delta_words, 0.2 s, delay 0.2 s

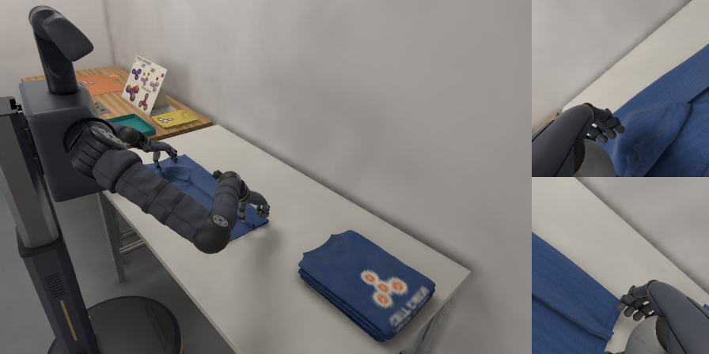R -16 819 1054, 1 100 0, 76 0 66, 56, tips 14 11 125, 21 83 125, 4 83 125, -12 83 122, -27 86 109. L -402 816 1403, 15 98 13, -74 19 -64, 60, tips 15 -9 125, 21 -84 126, 4 -84 125, -13 -85 122, -27 -88 110. Base. Camera 876, 2 52 85, 100 -5 0

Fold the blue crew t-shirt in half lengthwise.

R right 0 close 1t500500500i500500500m500500500r500500500l500500499 L right 9 away 1 tipnear 8 ccw 1 tipleft 9 open 2t500501500i500499500m500499500r500499500l500500500 B500500500
